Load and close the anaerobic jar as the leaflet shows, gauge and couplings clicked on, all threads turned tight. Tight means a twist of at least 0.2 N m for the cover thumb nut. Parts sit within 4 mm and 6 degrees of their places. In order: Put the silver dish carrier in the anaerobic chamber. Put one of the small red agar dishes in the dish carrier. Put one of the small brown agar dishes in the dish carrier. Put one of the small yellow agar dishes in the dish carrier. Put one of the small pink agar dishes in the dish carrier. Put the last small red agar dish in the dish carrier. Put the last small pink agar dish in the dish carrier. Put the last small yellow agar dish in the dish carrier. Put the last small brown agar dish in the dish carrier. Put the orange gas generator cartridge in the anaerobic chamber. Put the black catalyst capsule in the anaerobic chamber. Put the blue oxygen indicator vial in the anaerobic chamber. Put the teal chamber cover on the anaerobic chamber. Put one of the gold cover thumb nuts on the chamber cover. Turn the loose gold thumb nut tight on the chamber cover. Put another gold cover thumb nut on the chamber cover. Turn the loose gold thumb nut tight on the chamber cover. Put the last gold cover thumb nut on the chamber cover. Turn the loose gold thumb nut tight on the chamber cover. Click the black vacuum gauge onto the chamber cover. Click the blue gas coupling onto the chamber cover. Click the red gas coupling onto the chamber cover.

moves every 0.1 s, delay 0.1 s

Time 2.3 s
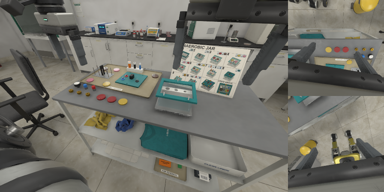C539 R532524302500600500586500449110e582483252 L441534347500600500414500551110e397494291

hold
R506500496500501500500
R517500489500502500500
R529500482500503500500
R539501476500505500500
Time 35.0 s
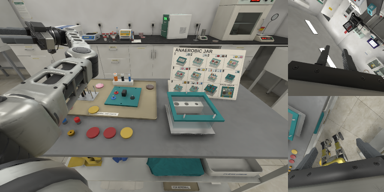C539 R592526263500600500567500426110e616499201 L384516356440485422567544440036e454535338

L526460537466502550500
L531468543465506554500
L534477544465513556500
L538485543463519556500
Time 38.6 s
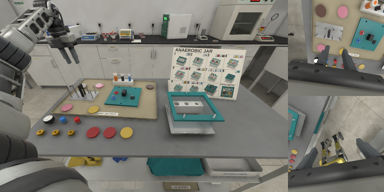C539 R592525263500600500567500426110e616499201 L410555394506600503599494489036e412524324

L493500497498498503500
L494500498499499502500
L497500499
L499500499500500501500
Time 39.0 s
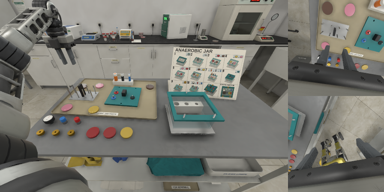C539 R592525263500600500567500426110e616499202 L406555392501600500600499492036e412523324

hold
L500500500
hold
L500502501
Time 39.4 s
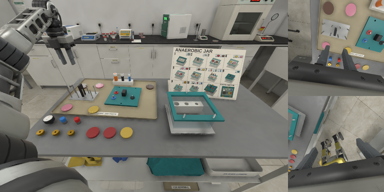C539 R592525263500600500567500426110e616499201 L406555392500600500600500492036e411524324

L499515503
L498530505
L496547508
L496557510
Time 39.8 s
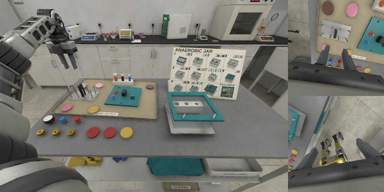C539 R592525263500600500567500426110e616499202 L405564394500600500600500492036e411526324

L497551508
L498536505
L499518503500500499500
L499506501
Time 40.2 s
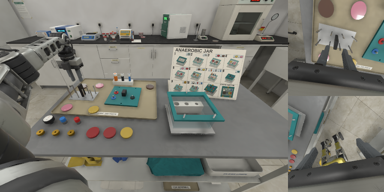C539 R592525263500600500567500426110e616499201 L404584396500600500600500492036e412533325

L500500500500500500500
hold
L500501500
L501509500
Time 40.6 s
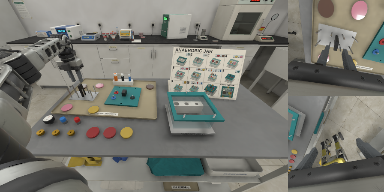C539 R592525263500600500567500426110e616499202 L404584397500600500600500492036e412533325

L501517500
L500522500
L500523500
L501519500
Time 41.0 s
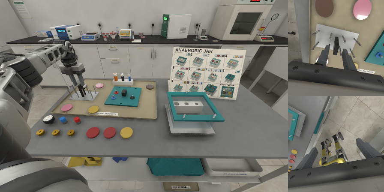C539 R592525263500600500567500426110e616499201 L404592397500600500600500492036e412536325

L500512500
L500506500
hold
L500500500500500501500
